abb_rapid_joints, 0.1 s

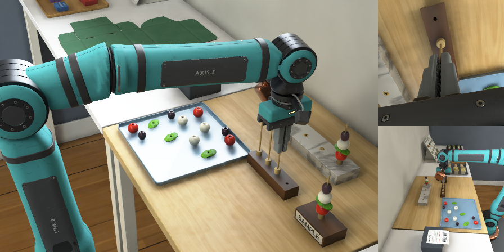R joints 11 -12 106 0 86 -101, 524 -88 111, 0 0 -100, -100 0 0, 3. Camera -93 -864 834, 37 74 -57, 90 -44 0
MoveAbsJ [10.8,-12.1,106.3,0.0,85.8,-100.8], vmax, fine, tool0;
g_MoveTo 3.1;

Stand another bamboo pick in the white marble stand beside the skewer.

MoveAbsJ [10.4,-11.2,102.7,0.0,88.6,-100.5], vmax, fine, tool0;
g_MoveTo 0.0;
